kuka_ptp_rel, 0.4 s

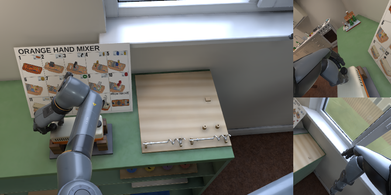R joints 25 90 27 107 -89 104 -157, 421 -331 405, 0 0 -100, 100 -1 0, 96, tips 17 -13 122, 29 106 123, 6 107 125, -18 107 121. L joints 98 81 -110 94 74 -84 118, 609 481 158, 2 0 -100, -9 -100 0, 31, tips 16 -23 124, 26 -71 124, 6 -70 125, -13 -40 67. Torso joints 601. Camera 104 381 1011, 48 -24 -84, -41 -91 4

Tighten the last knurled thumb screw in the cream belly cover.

L: PTP_REL {A1 -3.69, A2 -16.66, A3 3.14, A4 -27.89, A5 18.63, A6 -18.35, A7 23.90}
L: GRIP(31.3)
